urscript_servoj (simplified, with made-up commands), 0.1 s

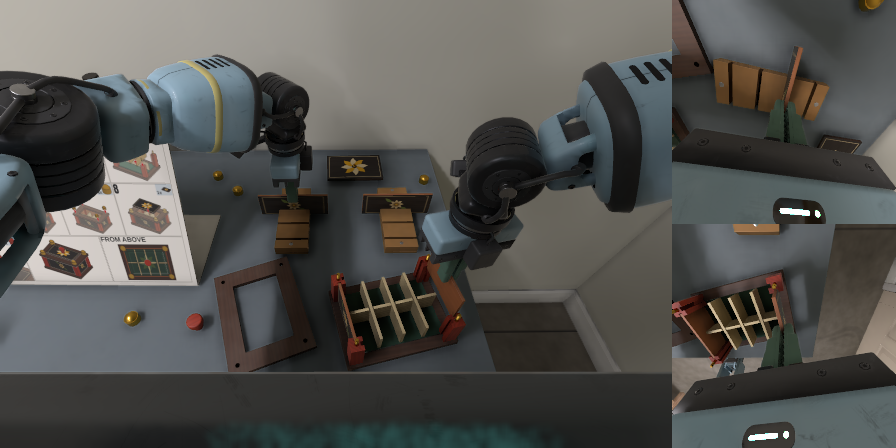R joints 124 36 -127 123 -83 62 64, 355 -170 117, -1 0 -100, 23 -97 0, 3. L joints 100 8 -114 55 -75 72 -45, 574 89 64, 0 0 -100, 100 1 0, 3. Torso joints 514. Base. Head 0 50. Camera 93 0 541, 64 0 -76, 0 -100 0
right: servoj([2.1619, 0.6366, -2.2189, 2.1422, -1.4409, 1.0768, 1.1187])
right: rq_move(247)
left: servoj([1.7459, 0.1412, -1.9891, 0.9585, -1.3039, 1.2546, -0.7925])
left: rq_move(247)
set_torso([0.514])
set_base([0.000, 0.000, 0.0000])
set_head([-0.0004, 0.8711])

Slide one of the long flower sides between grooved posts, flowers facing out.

right: servoj([2.1411, 0.6397, -2.2120, 2.1407, -1.4614, 1.0792, 1.1265])
right: rq_move(255)
left: servoj([1.7529, 0.1433, -1.9876, 0.9634, -1.3023, 1.2589, -0.7904])
left: rq_move(254)
set_base([0.000, 0.000, -0.0001])
set_head([0.0025, 0.8696])
